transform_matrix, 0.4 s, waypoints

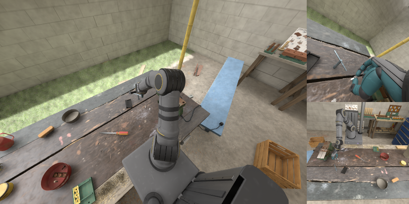R 503 -179 928, 3 2 -100, 70 -71 1, 3, tips 15 26 90, 16 47 91, 6 37 57. Base. Head -38 52. Camera -1 111 1560, 49 -39 -78, -62 -78 0
matrix: 0.710 0.704 0.033 0.503 0.704 -0.710 0.016 -0.179 0.035 0.012 -0.999 0.928; gripper: 0.003; thumb: 0.015 0.026 0.090; index: 0.016 0.047 0.091; middle: 0.006 0.037 0.057
base: 0.000 0.000 0.000
head: -0.669 0.899

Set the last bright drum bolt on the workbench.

matrix: 0.674 0.738 0.041 0.478 0.738 -0.675 0.013 -0.112 0.038 0.022 -0.999 0.859; gripper: 0.000; thumb: 0.015 0.029 0.089; index: 0.016 0.044 0.090; middle: 0.005 0.037 0.057
head: -0.667 0.899
